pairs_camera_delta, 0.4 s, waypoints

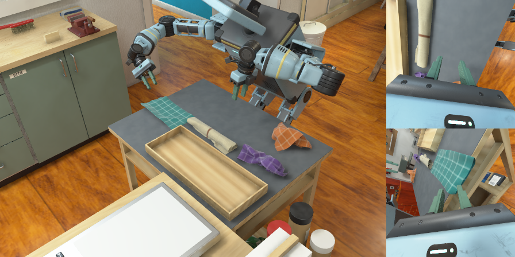R -206 -219 1887, 45 84 -32, -77 54 34, 31. L 193 -140 1586, -13 76 64, 77 -34 55, 40. Base. Camera 1890, -6 -79 -62

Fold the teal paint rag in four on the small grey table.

R: position x=-13 y=+28 z=+5 rotation rx=+0.4 ry=+21.9 rz=-13.9 | L: position x=+40 y=+12 z=-20 rotation rx=+2.7 ry=+1.1 rz=-1.6 grip=+3
